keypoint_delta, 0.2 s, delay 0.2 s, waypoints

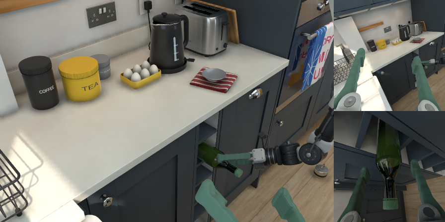R 224 902 919, -91 35 21, 41 77 49, 109. L 108 359 294, -31 7 95, 87 42 26, 124. Camera 943, 0 58 82, 100 1 0

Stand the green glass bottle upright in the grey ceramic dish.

R488507531503473489478502456 L500500500
